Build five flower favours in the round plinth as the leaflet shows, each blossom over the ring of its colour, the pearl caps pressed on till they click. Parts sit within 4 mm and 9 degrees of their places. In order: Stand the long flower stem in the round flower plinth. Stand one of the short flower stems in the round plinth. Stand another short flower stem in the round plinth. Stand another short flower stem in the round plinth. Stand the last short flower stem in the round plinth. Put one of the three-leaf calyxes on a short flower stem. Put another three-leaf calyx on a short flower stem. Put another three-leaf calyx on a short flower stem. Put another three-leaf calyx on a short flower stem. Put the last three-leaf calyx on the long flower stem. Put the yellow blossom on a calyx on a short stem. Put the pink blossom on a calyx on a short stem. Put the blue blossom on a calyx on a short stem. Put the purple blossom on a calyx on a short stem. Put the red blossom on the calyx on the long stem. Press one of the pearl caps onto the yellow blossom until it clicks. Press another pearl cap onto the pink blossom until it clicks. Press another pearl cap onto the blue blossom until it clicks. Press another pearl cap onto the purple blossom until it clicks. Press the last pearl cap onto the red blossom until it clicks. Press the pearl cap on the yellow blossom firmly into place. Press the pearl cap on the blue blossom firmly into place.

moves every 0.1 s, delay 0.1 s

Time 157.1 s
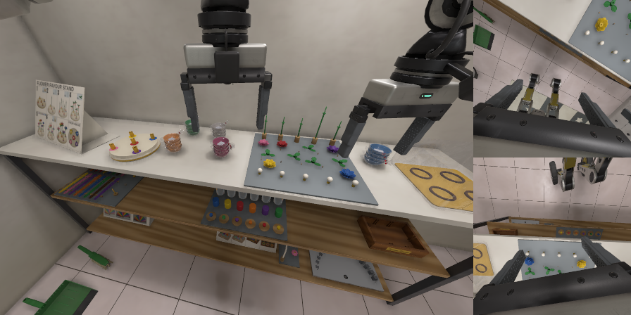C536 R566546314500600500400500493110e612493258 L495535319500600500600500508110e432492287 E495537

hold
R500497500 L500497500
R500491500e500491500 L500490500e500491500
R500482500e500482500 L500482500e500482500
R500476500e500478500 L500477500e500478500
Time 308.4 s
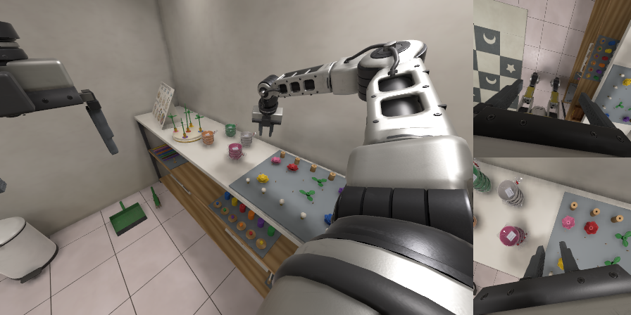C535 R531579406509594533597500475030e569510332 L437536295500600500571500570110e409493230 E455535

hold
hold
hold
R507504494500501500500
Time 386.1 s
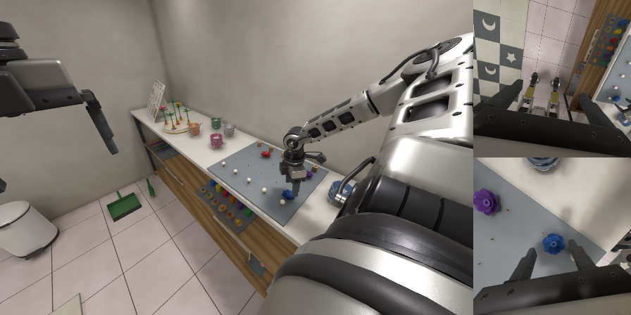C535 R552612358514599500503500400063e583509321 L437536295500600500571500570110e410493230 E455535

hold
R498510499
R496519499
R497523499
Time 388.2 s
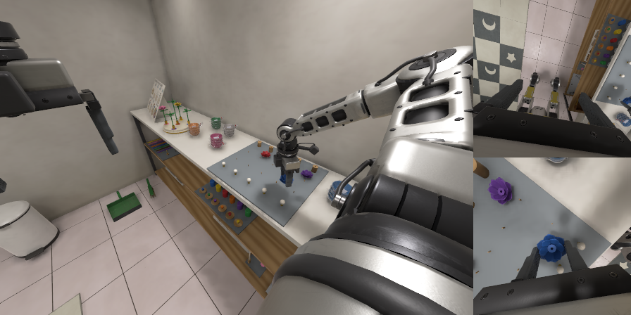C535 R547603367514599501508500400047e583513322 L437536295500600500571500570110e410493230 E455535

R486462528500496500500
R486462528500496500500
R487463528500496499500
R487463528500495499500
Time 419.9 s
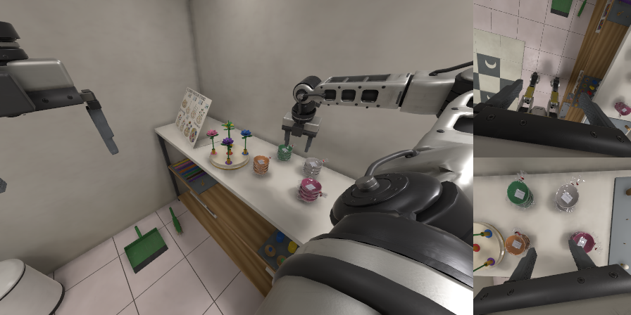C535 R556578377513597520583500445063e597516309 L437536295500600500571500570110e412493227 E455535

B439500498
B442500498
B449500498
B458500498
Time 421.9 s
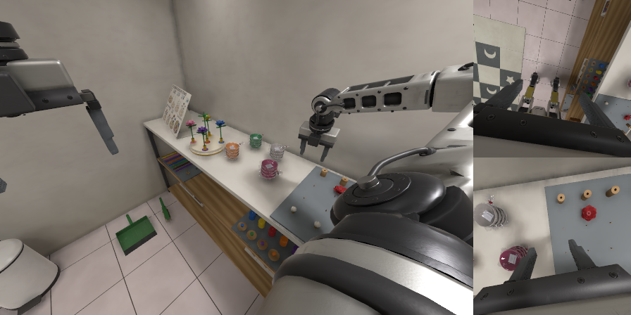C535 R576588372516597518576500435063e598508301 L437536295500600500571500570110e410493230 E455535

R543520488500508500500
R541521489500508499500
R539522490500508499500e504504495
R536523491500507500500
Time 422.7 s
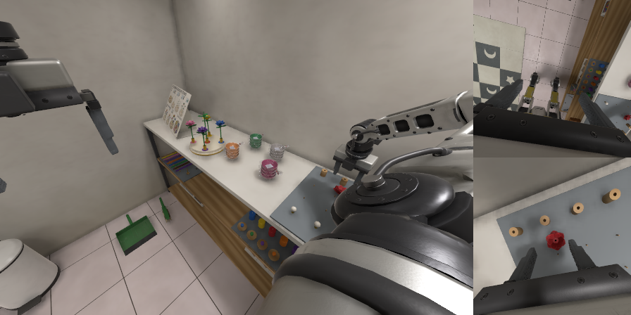C535 R606607364519597515561500421063e601511298 L437536295500600500571500570110e410493230 E455535

R501511499
R500507499
R500505500
hold
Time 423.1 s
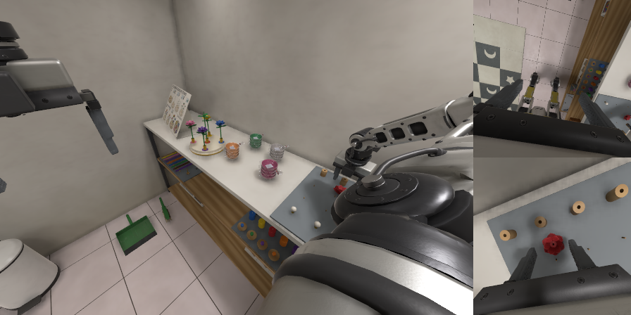C535 R607612363519597515561500421063e600512300 L437536295500600500571500570110e410493230 E455535

R500501500
hold
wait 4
R499500501
hold
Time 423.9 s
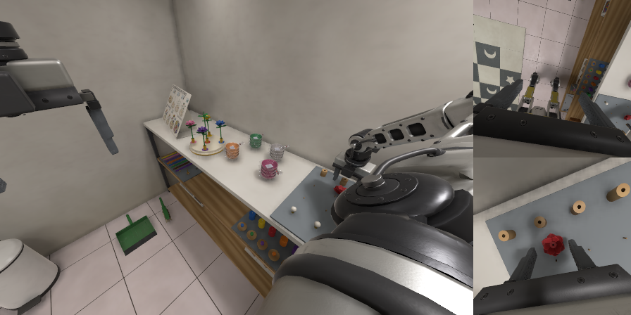C535 R607612363519597515561500421063e600512300 L437536295500600500571500570110e410493230 E455535

hold
hold
R499510499
R498520498
R498522499
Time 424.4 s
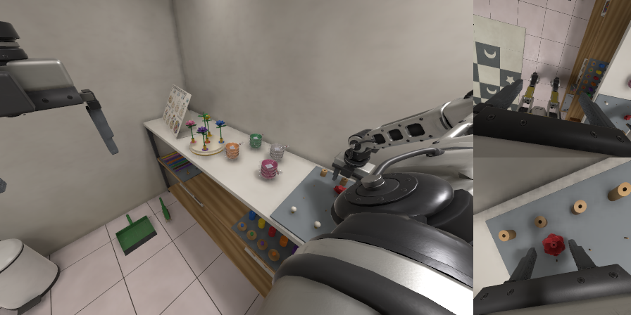C535 R607615363519597515561500421063e600514303 L437536295500600500571500570110e410493230 E455535

R500519500500500499500
R500512500
R500505500
R500501500
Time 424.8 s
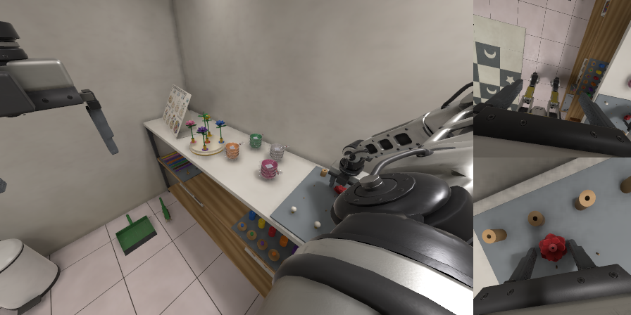C535 R606622363520597514561499421063e599517306 L437536295500600500571500570110e410493229 E455535

R500501500
R500501500500500500460
R500500500500500500460
R500500500500500500460
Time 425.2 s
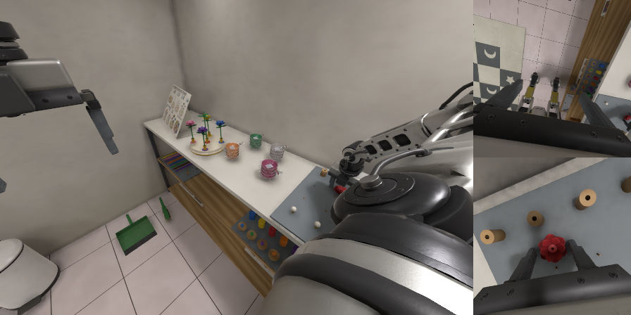C535 R606623363520597514561499421048e599517306 L437536295500600500571500570110e410493230 E455535

R500500500500500500490
R499498500500500500490
R497489501500499500490e503497493
R492479502500498500500
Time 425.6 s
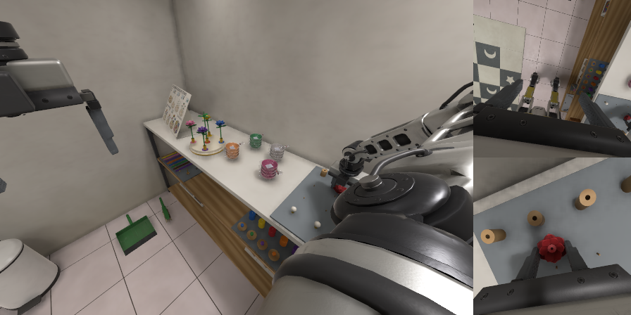C535 R606621363520597515561499421047e599516304 L437536295500600500571500570110e410493229 E455535

R480471505500496500500
R468466509500493500500
R462465512500492500500
R460467512500492501500
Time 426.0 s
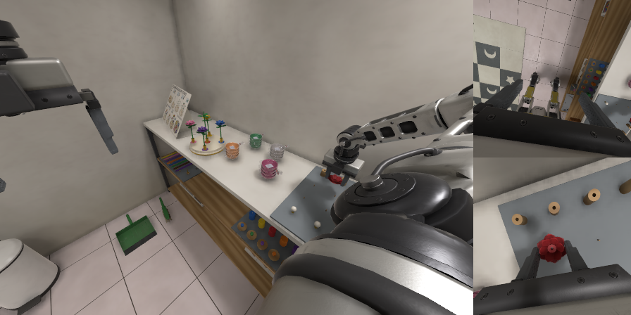C535 R594606367518597517568500427047e599511301 L437536295500600500571500570110e410493230 E455535

R458468512500491501500
R457469512500491500500e499505506
R457469513499491500500
R457469513500491500500
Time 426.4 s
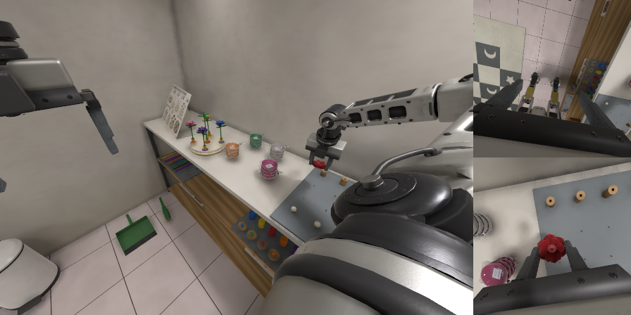C535 R575592373516597519578500437047e599512304 L437536295500600500571500570110e410493230 E455535

R457470512500491500500
R457470512500491501500
R457469513500491501500
R457469513500491500500
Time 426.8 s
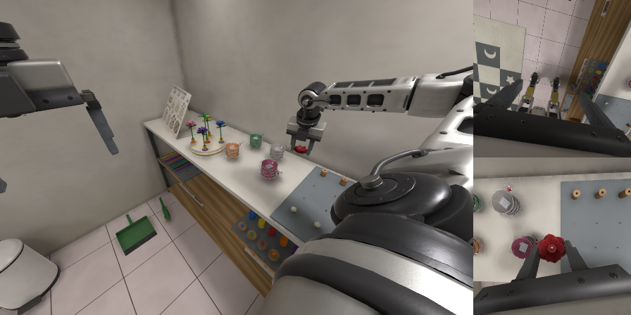C535 R556578378512597521586500448047e595518312 L437536295500600500571500570110e410493230 E455535

R457469513500491500500
R457470513500492500500
R460472512500492500500
R464475511500493500500e457538533
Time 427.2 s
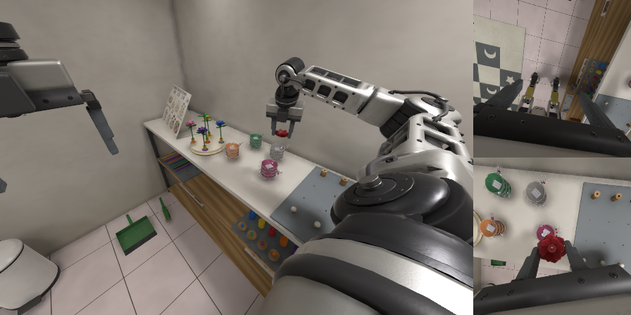C535 R537565383509597522592500460047e583537327 L437536295500600500571500570110e410493230 E455535

R470479508500494500500e465513523
R477483506501495499500e478496514
R487491504e490494506
hold
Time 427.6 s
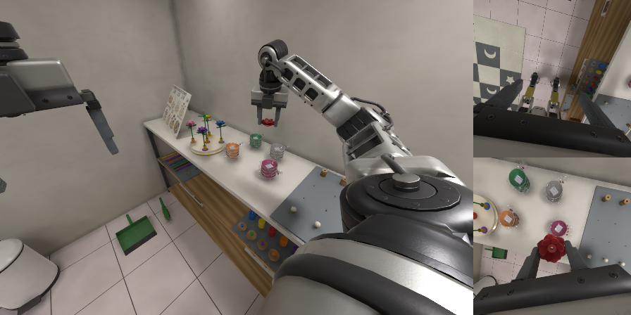C535 R527557386509597523594499466047e572539334 L437536295500600500571500570110e410493230 E455535

hold
R500500500
hold
hold
B505500500
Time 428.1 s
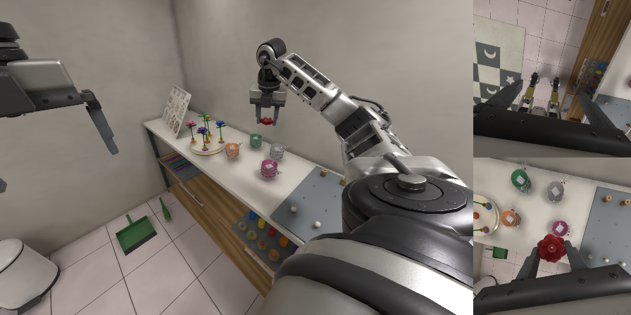C535 R527557386509597523594500466047e572539334 L437536295500600500571500570110e410493230 E455535

B513500500
B524500500
B535500500
B544500500
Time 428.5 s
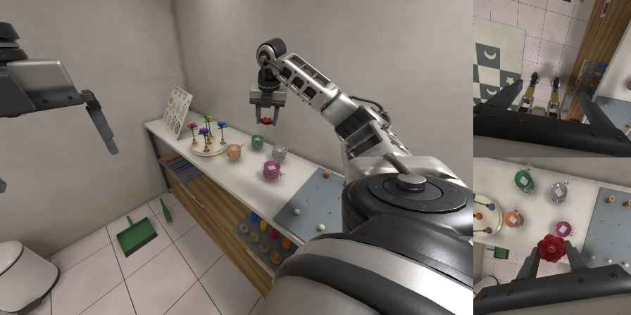C535 R527557386508597523594500466047e570539336 L437536295500600500571500570110e408493231 E455535

B551500501
B557500501
B562500500
B565500500
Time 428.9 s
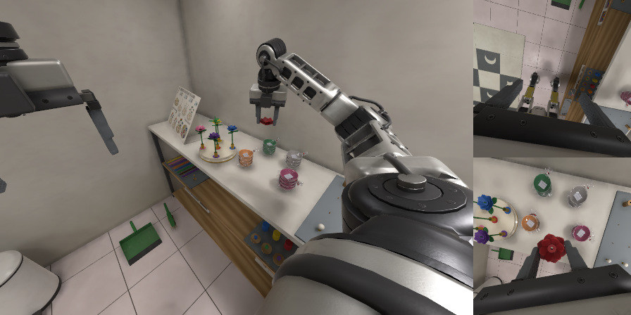C535 R527557386509597523594500466047e569539337 L437536295500600500571500570110e407493232 E455535

B565500501
B564500501
B562500500
B557500500
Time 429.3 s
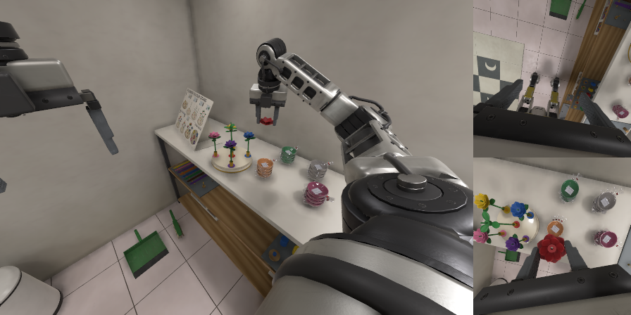C535 R527557386509597523594500466047e569539337 L437536295500600500571500570110e407493232 E455535

B551500500
B543500501
B534500501
B524500500
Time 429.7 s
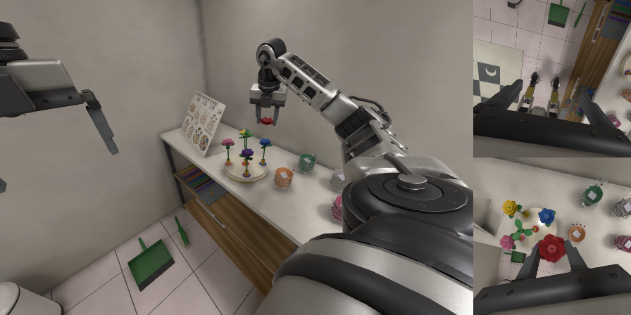C535 R527558386509597523594499466047e571539335 L437536295500600500571500570110e409493230 E455535

B514500500
hold
hold
hold
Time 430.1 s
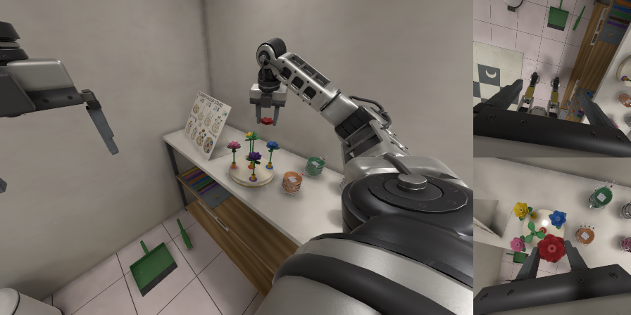C535 R527557386509597523594499466047e572539334 L437536295500600500571500570110e410493229 E455535

hold
hold
R499502501500497500500
R498504502500495500500
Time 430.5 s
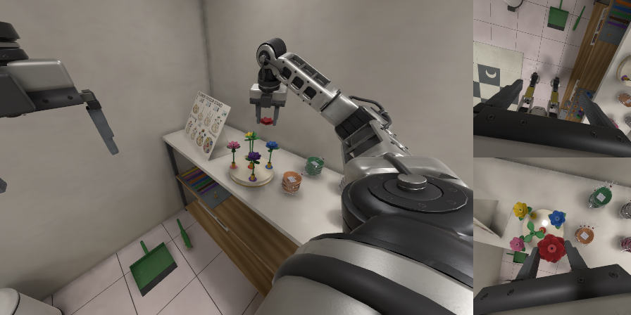C535 R527558386508597523594500467047e572539334 L437536295500600500571500570110e410493230 E455535

R498508502500495500500
R499512502
R500512501500498501500
R500510500
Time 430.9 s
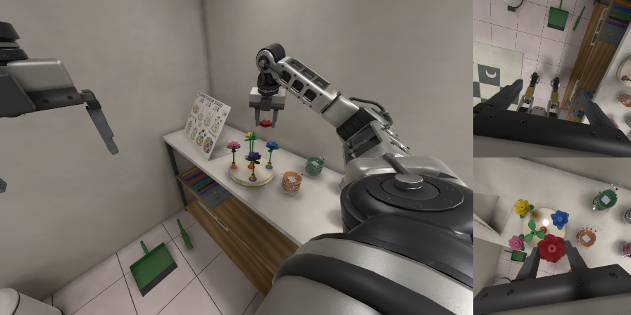C535 R526562387507597523596500472047e574540333 L437536295500600500571500570110e410493230 E455535

R500507500500500500500
R500505500
R499503500
hold
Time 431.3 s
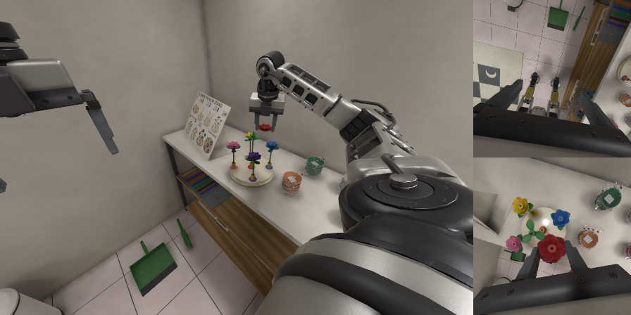C535 R526565387507597523596500473047e574540333 L437536295500600500571500570110e410493230 E455535

hold
R500500500
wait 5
R501500499
hold
hold
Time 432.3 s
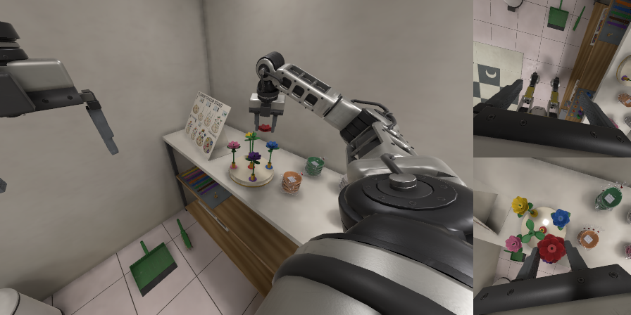C535 R527565387507597523596500473047e575540333 L437536295500600500571500570110e410493230 E455535

hold
R494500508
R488500516
R484501520
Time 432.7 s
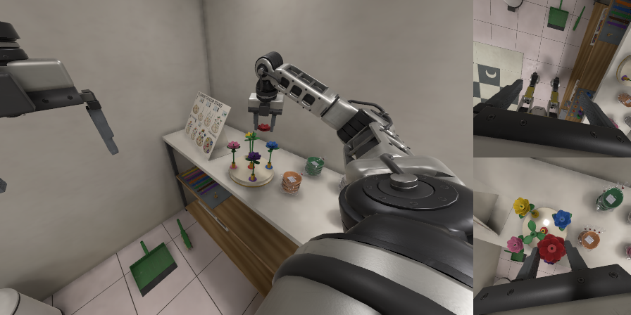C535 R524565390506597523596500473047e570541335 L437536295500600500571500570110e409493230 E455535

R483503521
R486505517
R490507513
R495507507
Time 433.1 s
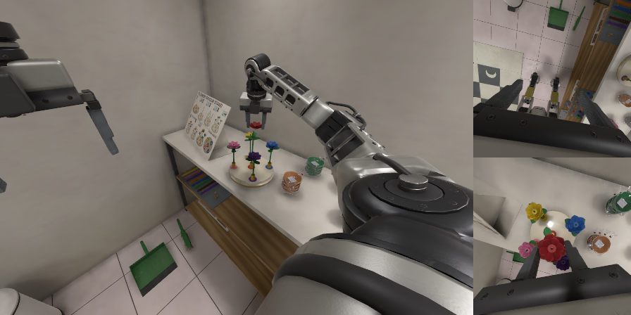C535 R518567398507597523596500473047e561543339 L437536295500600500571500570110e410493230 E455535

R499506502
R501505500
R500504499
R500504500
